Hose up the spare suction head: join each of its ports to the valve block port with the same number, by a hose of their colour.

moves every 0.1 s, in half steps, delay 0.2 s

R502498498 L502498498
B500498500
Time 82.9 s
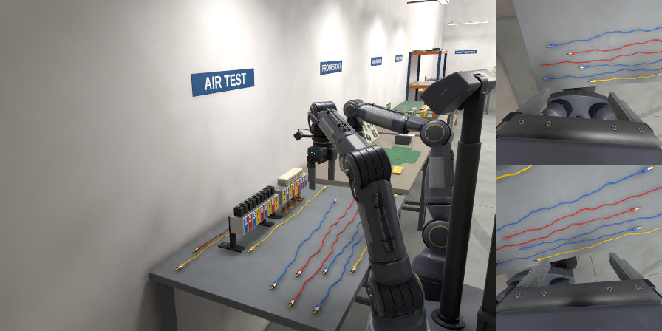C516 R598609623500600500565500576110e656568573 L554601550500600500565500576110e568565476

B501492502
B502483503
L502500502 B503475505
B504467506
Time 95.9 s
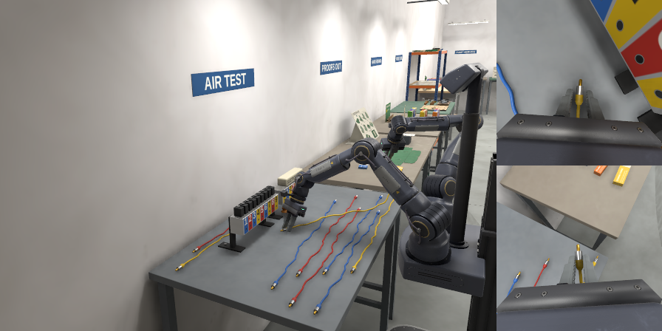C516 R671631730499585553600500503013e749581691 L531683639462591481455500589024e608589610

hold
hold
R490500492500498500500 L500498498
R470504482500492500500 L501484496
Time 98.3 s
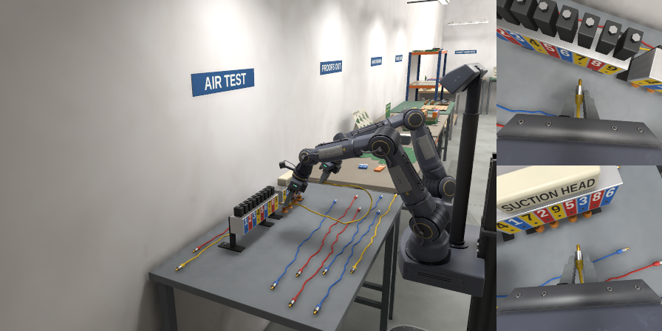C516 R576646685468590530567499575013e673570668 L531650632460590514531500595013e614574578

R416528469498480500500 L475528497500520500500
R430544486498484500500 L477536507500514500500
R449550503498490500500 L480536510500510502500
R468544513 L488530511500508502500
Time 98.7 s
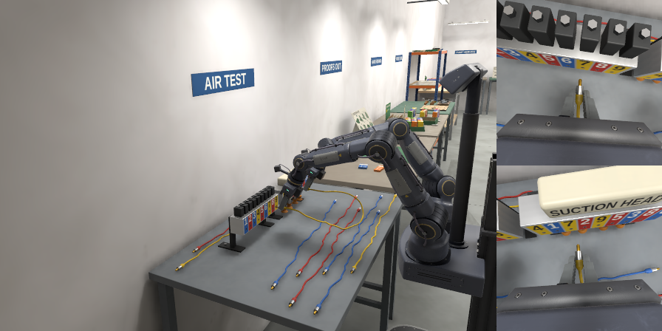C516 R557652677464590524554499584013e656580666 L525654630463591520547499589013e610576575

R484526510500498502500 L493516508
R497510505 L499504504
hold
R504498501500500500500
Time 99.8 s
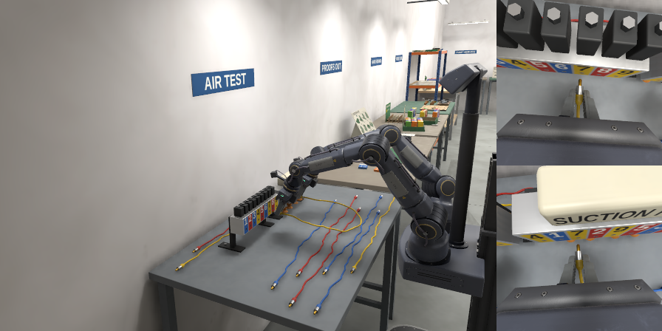C516 R550660679463590522551500586013e648587668 L522660632463590522550500586013e605580577

hold
R502500502 L500496502
R495500505 L495496507500502500500
R488500511 L492498510500502502500
R488500513 L490498508500502502500
R490498510500498500500 L490496508
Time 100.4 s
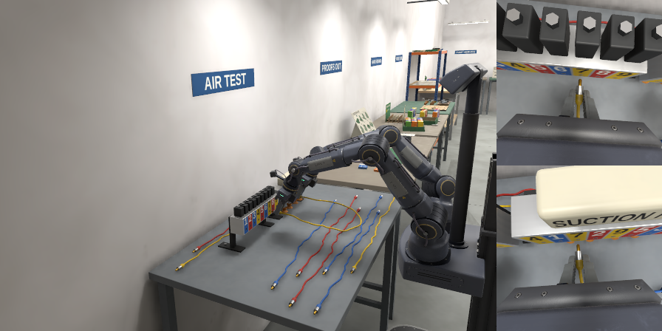C516 R549660679463590522551500586013e648587668 L522660633463590522551500586013e604580577

R489498506 L490498508
R490500508500500502500 L488500509500500502500
R490500508 L490498508
hold
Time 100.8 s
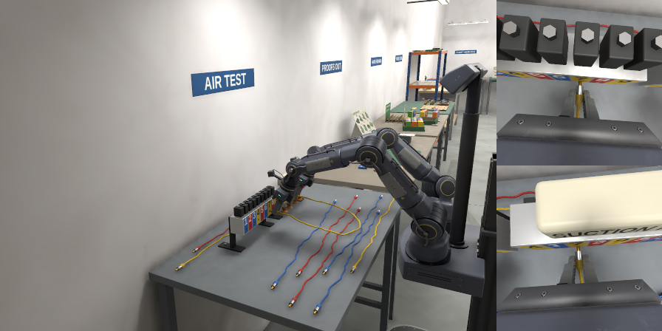C516 R547660681464591522550499587013e645590669 L519660634463590522551500586013e603582579

hold
hold
hold
hold
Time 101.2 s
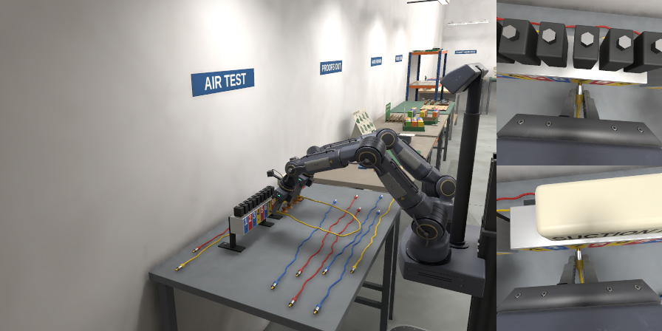C516 R546660681463590522550500587013e645591669 L519660634463590522551500586013e602583579

hold
R488500509488502509500 L488500511518500498500
R480500512473502516500 L481500514533500493500
R476502513468500521500 L479500517536500488500
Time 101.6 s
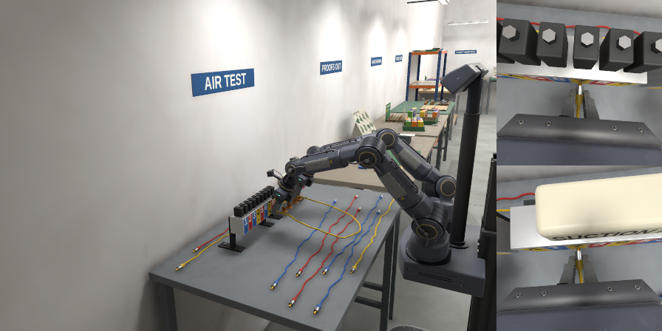C516 R546660681463591521550501586013e644591669 L518660634463590523551499586013e602583579

R475502516474500522500 L477500517530498489500
R475502516498502511500 L479500517509498502500
R477502517522502495500 L483500514485498516500
R477502517532502489500 L480500512472500522500
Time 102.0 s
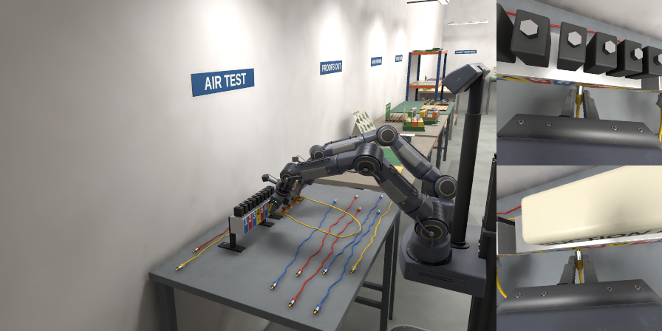C516 R546660682454589502549524584013e648590679 L517660635472586543550475583013e597587572

R477502517530500489500 L480500512474502522500
R479502515509498502500 L481500514498502511500
R479502515489498515500 L481500514518500498500
R481502514498500509500 L481500514507500505500
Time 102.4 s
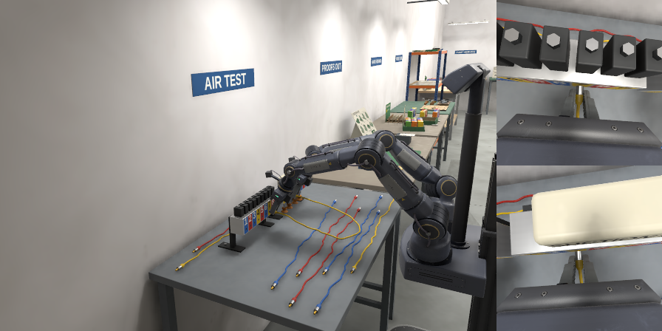C516 R545660682464591519551502586013e643594671 L517660635463589526551496586013e600584579

R483502514518502496500 L480500512487500515500
R491500508517500494500 L490498508484502514500
R498500502508500498500 L498498502495502505500
R504498501502500500500 L502496502
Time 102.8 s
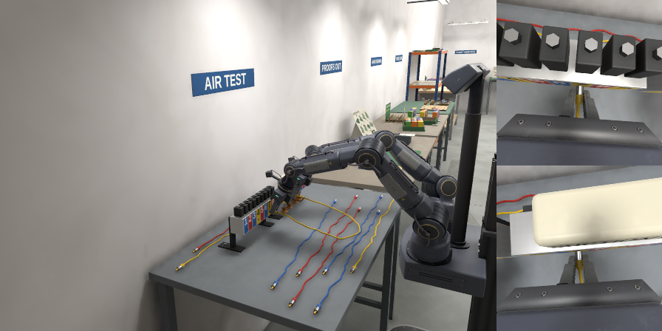C516 R545660682464591520551501586013e642594671 L517660635462589524551498586013e600584579

R506498499 L504496501500502502500
L504496501
hold
hold
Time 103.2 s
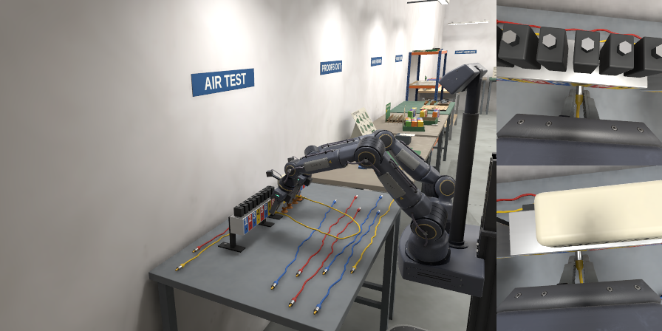C516 R545660682465591521551500586013e643593669 L517660635461589523551500586013e602583580

R506498499500500500511 L504496501500500500511
hold
R506498499
hold
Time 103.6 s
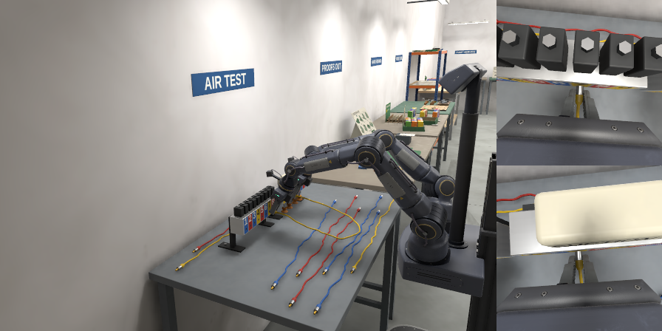C516 R545660682465591521551500586013e643592669 L517660635461589523551500586013e602582580

hold
L502500500
R504488501 L504488499
R508470498 L509466496
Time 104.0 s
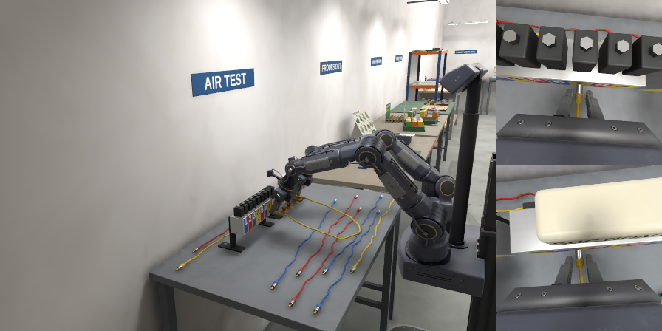C516 R545660682465591521551500586024e644592669 L518660635461589523551500586024e602582579

R516452499500504500500 L511448483500496500500
R529446504500512500500 L508444461500486500500
R540458514500520500500 L503462440500476500500
R546484525500526500500 L498486425500468500500
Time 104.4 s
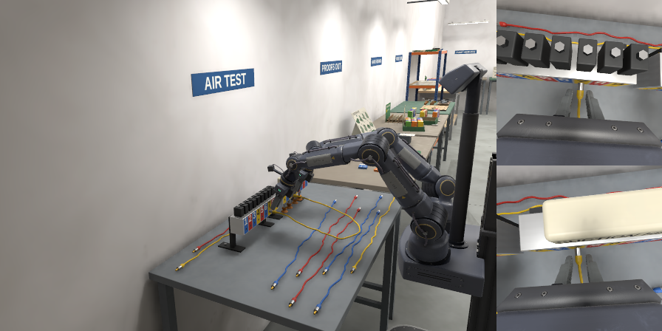C516 R547653682466591522553500585024e645590669 L519653632461589523549500587024e605580578

R548502533500532500500 L495502417500464500500
R548508533500534500500 L493506418500464498500
R549506530500534500500 L494504415500462498500
R549506530502534500500 L495504417500464500500
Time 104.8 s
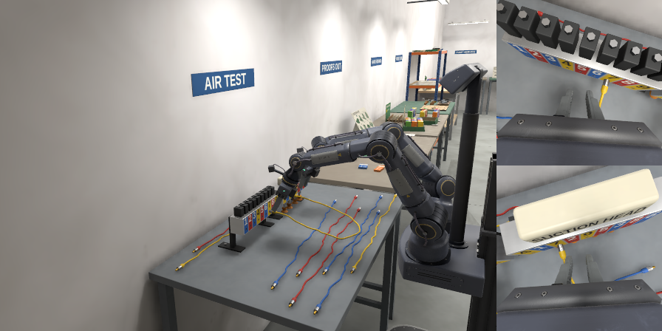C516 R557651687471591528569500572024e651584668 L518650616457589513527499596024e610576573

R550506532502534500500 L495504419500464500500
R549508530500532500500 L495506419500464500500
R547508531500532500500 L495506419500464498500
R550508532500534500500 L494504415500462498500
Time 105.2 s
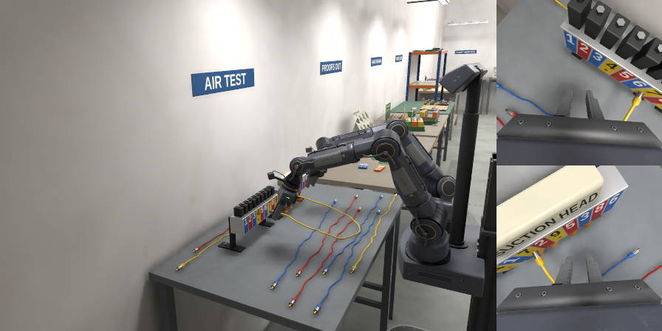C516 R567652694479591535585499553024e655581666 L516651598456590501500499600024e612575571

R549510530500534500500 L496504415500462500500
R549514528500534500500 L496504415498464500500
R545518527502534500500 L497506419498464500500
R544522525502534500500 L497508421500464500500
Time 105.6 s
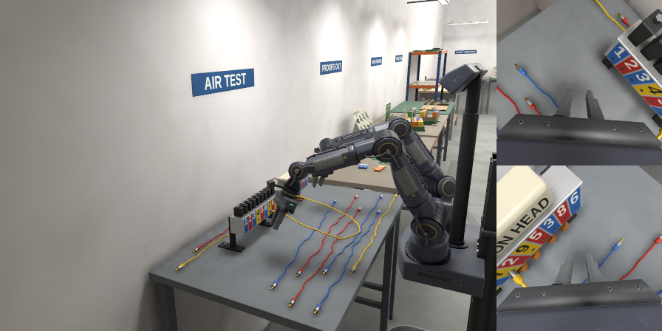C516 R577655701488591540596500530024e658578666 L515653580458590489472499596024e612575569

R544526523500532500500 L498512423500464498500
R542528524500532500500 L498518423500464498500
R540530526500534500500 L497526427500464500500
R542534524500534500500 L497532429500462500500
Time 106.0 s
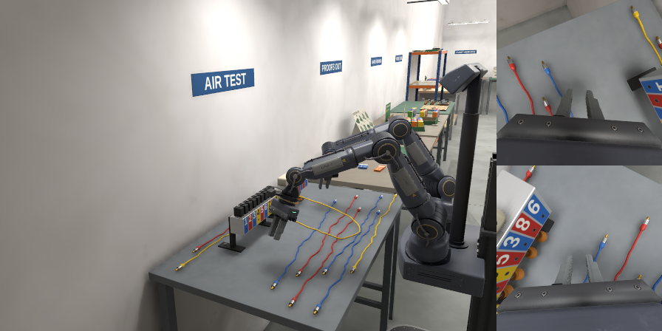C516 R586660706498591542600500505024e659578665 L514656562463590478447499585024e610576569

R541532522500532500500 L500538434500464500500
R541532522500534500500 L500544434500464500500
R540530522502534500500 L501546436500464500500
R537530521502530500500 L499544439500464500500
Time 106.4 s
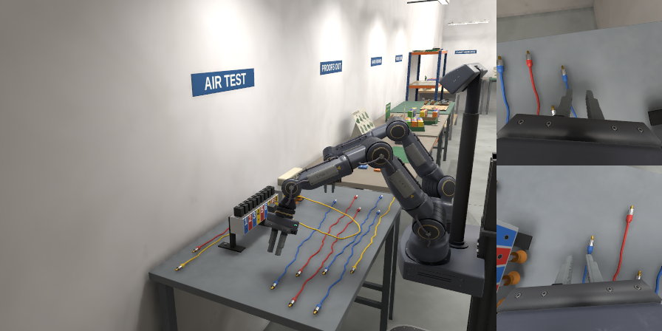C516 R594667711509591541598499480024e657579665 L513664547471591469426499567024e604581570

R532526518500526500500 L501538449500470500500
R523518513500518502500 L502526463500480500500
R516510509500512502500 L503516477500488500500
L502506489500494500500
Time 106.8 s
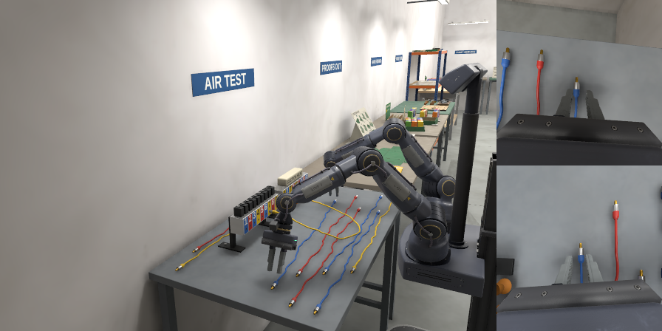C516 R601673715518590539591500460024e654581665 L512673535480591463412500548024e596588570

R504500501
hold
hold
hold
R500516502500502500500 L504514501
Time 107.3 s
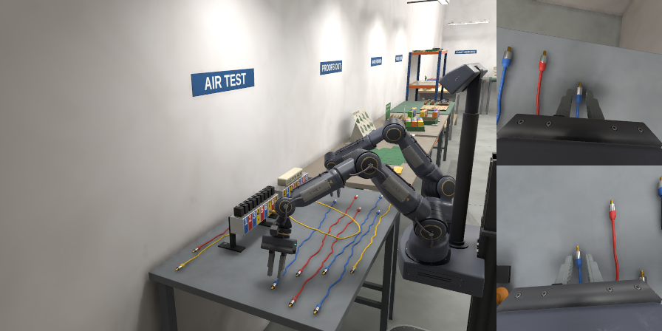C516 R602674716518590538590500456024e654582666 L512675533481591463410500544024e594590570

R500534502 L504532501
R502538502 L504538501500498500500
R504530501 L502530502
R504522501 L504520499
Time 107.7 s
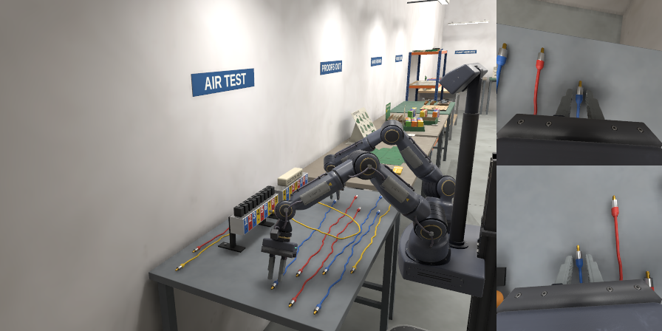C516 R602679716519590538589500455024e652583666 L512679533481591463410500544024e593591570

R502516502 L502512500
R502508500 L502506502
hold
hold
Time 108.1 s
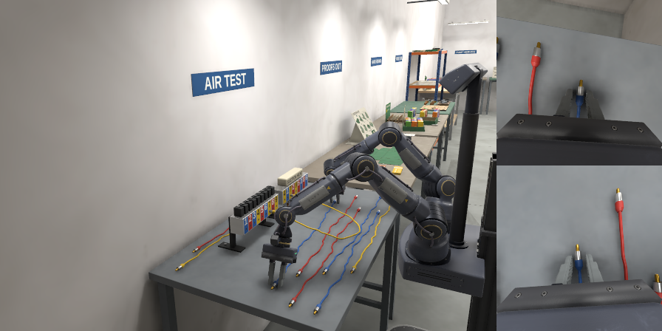C516 R602683716519590538590500455024e650585666 L513683533482591462410500544024e591593571

R502502500498502500476 L502504502500500500476
hold
R502502500500500500500
hold
hold
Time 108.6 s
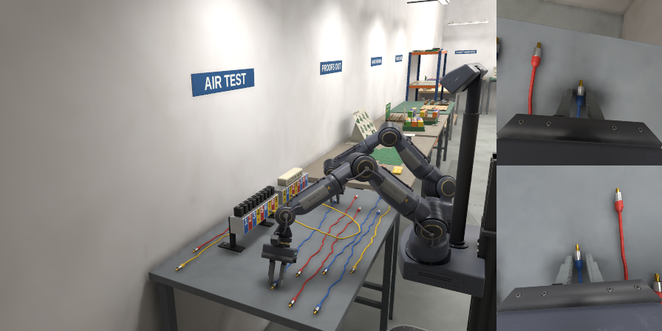C516 R602683716519591538589500455024e649586666 L513683533481591462410500544024e591593571

hold
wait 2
R502492500 L501492504500502500500
R497472497500498500500 L500470508500504500500
R490450490500490500500 L499448513500512500500
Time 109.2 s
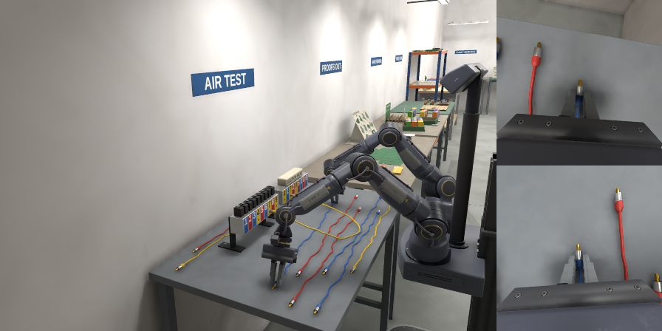C516 R602683716519590538589500455013e649586666 L513683533482591462410500544013e591593571

R484438481500480500500 L498440519500524500500
R477438476500472500500 L497442525500532500500
R474442475500468500500 L497448525500536500500
R473444477500466500500 L496450528500536500500
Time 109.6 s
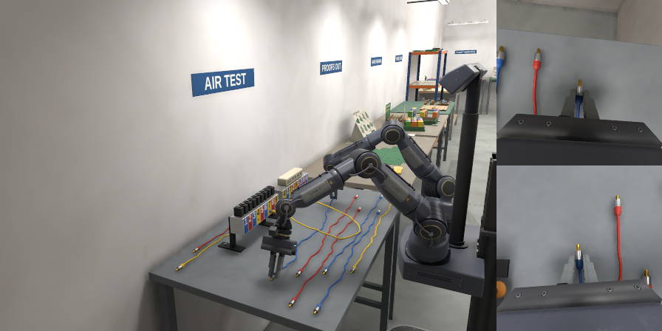C516 R600675714516590539593500462013e653582665 L512675536478591464415500552013e595589570

R472446475500464500500 L496450528500536502500
R472448475500466500500 L496450528500536502500
R472450473500466500500 L498450527500538500500
R469454470500466502500 L498452529500538500500
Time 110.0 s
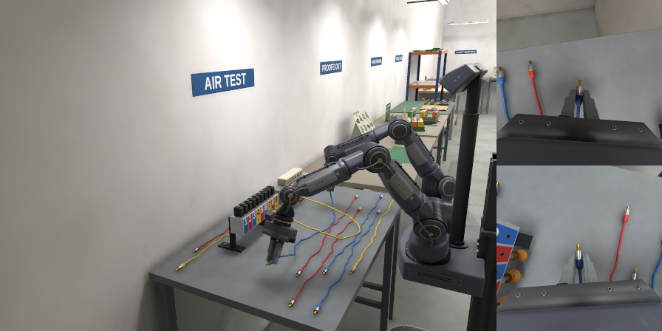C516 R593663708506590542599500486013e659578663 L510665541469591471431500573013e601583566

R467460468498464502500 L497456531500536500500
R464470465498466500500 L495464536500536500500
R459480462500466500500 L494472540500536500500
R458488458500466500500 L495480544500536502500
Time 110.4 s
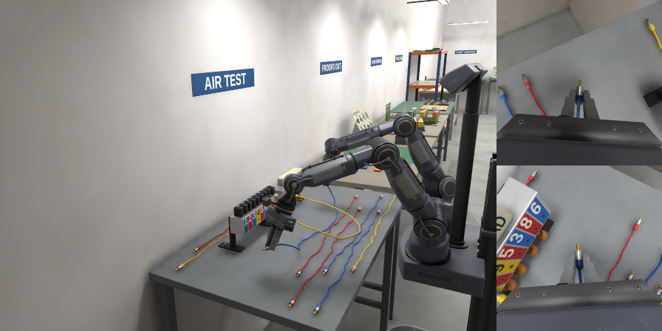C516 R586653702495590542599500512013e663575663 L509655547462591481454500589013e607579562

R455492454500466500500 L494486550500538502500
R455496454500466500500 L495490554500538500500
R453496453500466502500 L494494557500536500500
R453496453500466502500 L496496556500536500500
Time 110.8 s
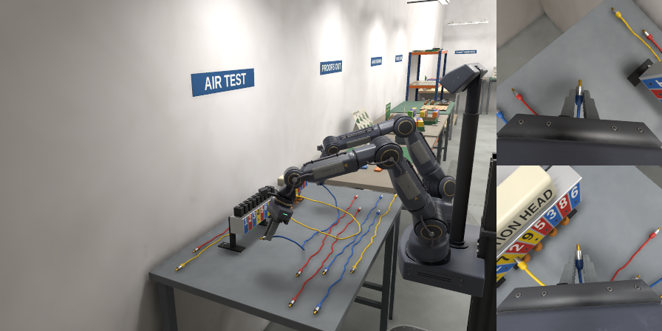C516 R577650693485591540593500537013e661576663 L507651557458590492480500598013e608578560

R455498450500464500500 L496496558500536500500
R455498452498464500500 L496496558502536500500
R455498454498466500500 L496496556502536500500
R453498455500468502500 L495496554500536502500
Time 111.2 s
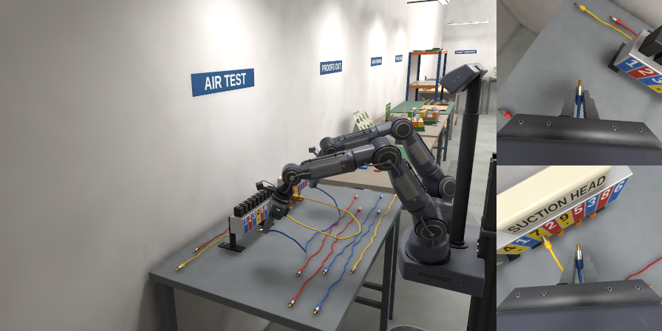C516 R566650682475590535580499560013e658578661 L505650569457590503507500600013e607579560

R453502455500466502500 L494498557500536502500
R454516469500470500500 L489514552500532500500
R457538489500476500500 L479536543500528500500
R464548502498484500500 L475546534500522500500
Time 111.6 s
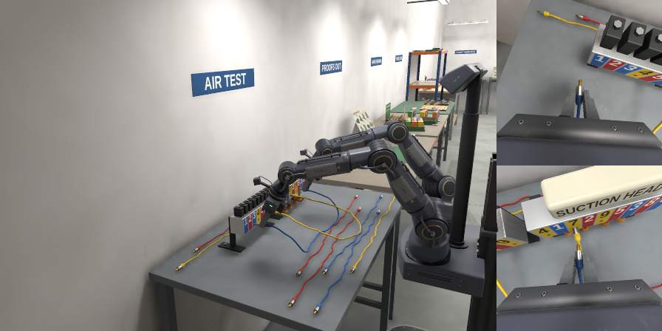C516 R556650672467590527562500578013e652582661 L504650581460590515534500594013e604582560

R473542508498490502500 L477544525500514500500
R488526509500494502500 L486526513500506502500
L497510505
R502500502
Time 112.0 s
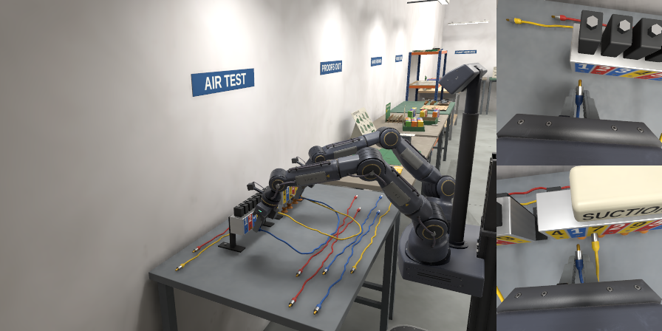C516 R547659671464590522551500586013e646589663 L498659588463591521549500587013e596589562

L504498501500500500500
hold
L502498502
R497498505 L497496505500502498500
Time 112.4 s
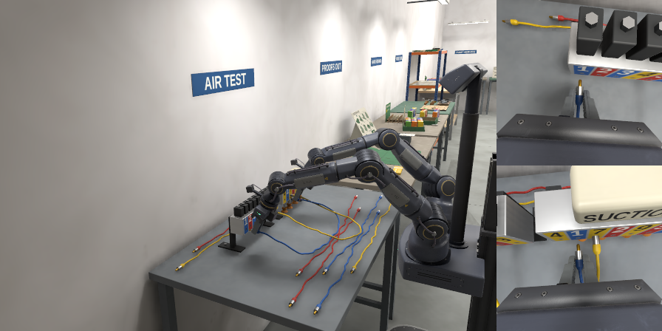C516 R546660672463590522550500587013e645590663 L497660589463590522550500586013e595590562

R492498510498500498500 L490496510
R488500511 L488498513498502498500
R488498511 L490498510
R490498508 L490496508
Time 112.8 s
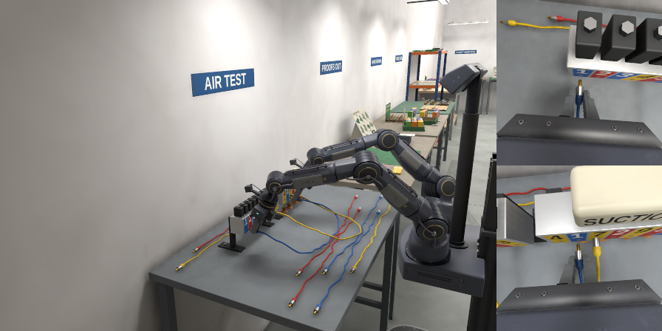C516 R545660672463591521550500587013e644591664 L496660590464591522551499586013e593591563

R490498508 L488498509502500502500
R490498508 L490498508
R491498506503500503500
hold
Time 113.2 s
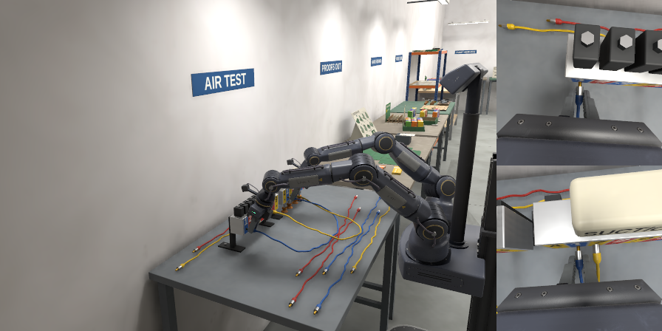C516 R543660674465591521550500586013e641595665 L494660592465591522552500586013e591594565

hold
R488498509486500509500 L488500511513500495500
R482500512471500516500 L483500516526500488500
R478500513468500521500 L479500517534500485500
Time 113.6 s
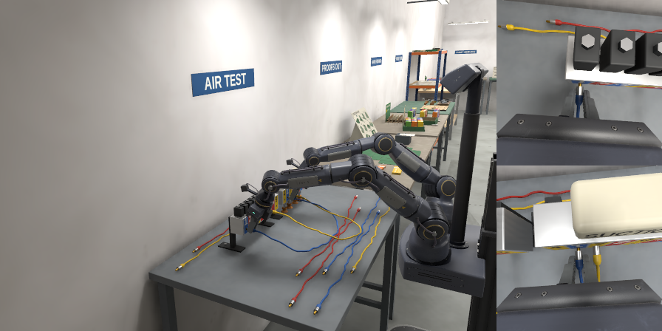C516 R542660674464591522550499586013e641595664 L493660592465591522552499586013e590595565

R476502513474500520500 L478500519530498487500
R477502515496500509500 L479502517509498502500
R481502514519500494500 L483502514485498516500
R482502512532500487500 L482502512472498524500
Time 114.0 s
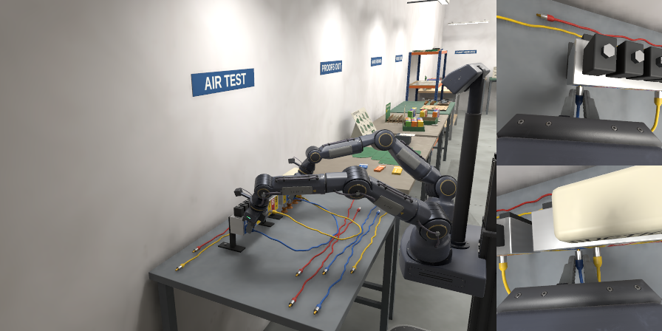C516 R541660675455590502549523584013e644594674 L492660593476589540550476583013e583606562

R482502512534500487500 L480502512469500525500
R481502514534500487500 L480500512471502525500
R481502514530500489500 L480500512476502523500
R480502512509498502500 L481500514498502511500
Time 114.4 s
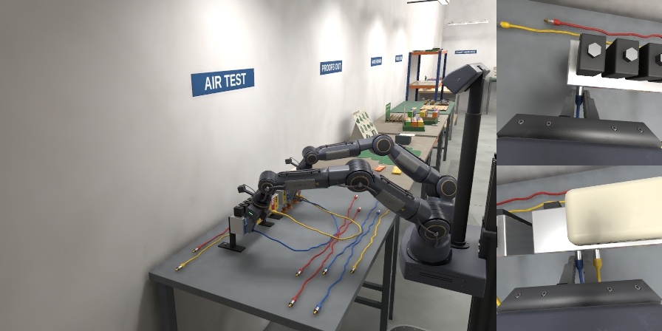C516 R541660675465592518550502586013e638599666 L492660593467591523551497586013e587598567

R482502512487498515500 L483500514518502496500
R491500506483500516500 L492498510517502494500
R500498502491500506500 L499498504508500498500
R504498499 L504498501
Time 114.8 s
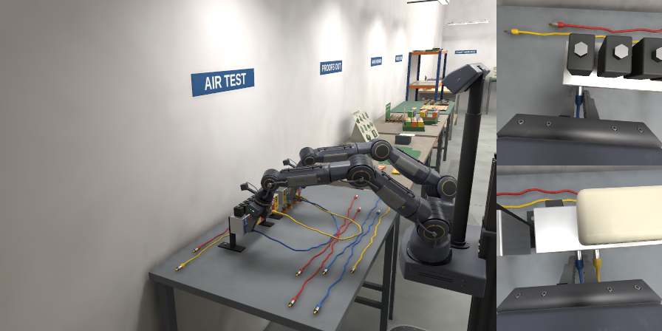C516 R541660675469592523550495586013e637601664 L492660592464592518551503586013e588597568

R506498499 L506498501500500502500
R506498499 L504496501500500500500
hold
hold
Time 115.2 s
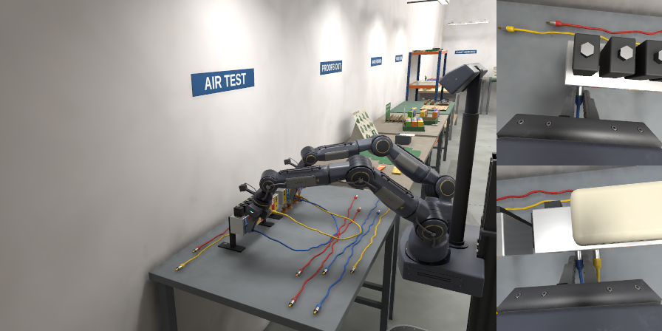C516 R541660675467592520550500586013e639597665 L492660592465591521551500586013e589596566

R506498499500500500511 L504498501500500500511
hold
hold
hold
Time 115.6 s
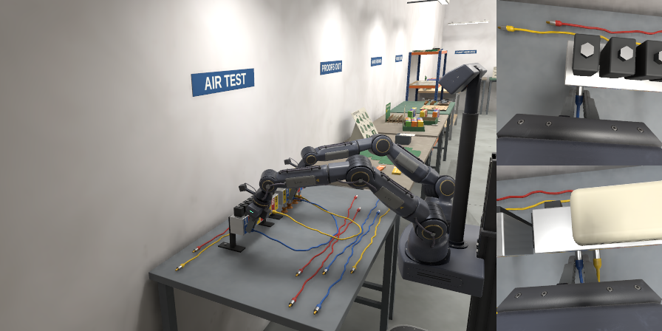C516 R541660675466592520550500587013e639597665 L492660593466592521551500586013e589596566

R504494499 L504492499
R508476498 L508474498
R514456499500502500500 L513454493
R535446509500510500500 L525446482500490502500
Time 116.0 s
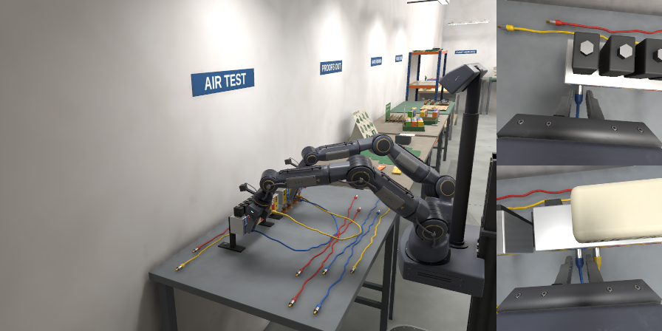C516 R541660675466592520550500587024e640597665 L492660592466592521551500586024e589596566

R554452523500520500500 L533454474500478502500
R572472538500528500500 L538476467500470500500
R580494548500536500500 L537496463500466500500
R583506554502538500500 L539508463500464500500
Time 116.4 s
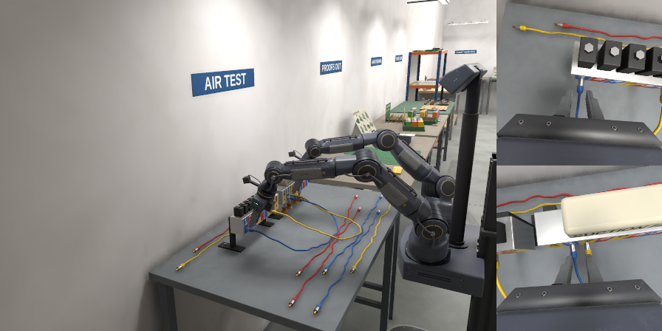C516 R548650677468592522556500583024e645590665 L497650589464591518545500590024e595589565

R581506552502536500500 L539508461498462500500
R583506552502538500500 L539508461498462500500
R580506550500538500500e539474510 L539506463500464500500
R582506550500536500500e539476512 L539508463500464500500
